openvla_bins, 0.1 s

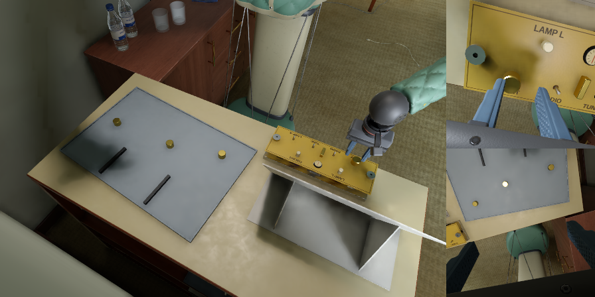R -223 -374 623, -1 57 82, -85 -44 30, 110. L 416 18 893, -1 58 82, -88 -39 27, 38. Camera 1660, 1 -58 -82

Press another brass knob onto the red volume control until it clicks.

128 128 128 128 128 128 255 114 126 127 128 128 128 89
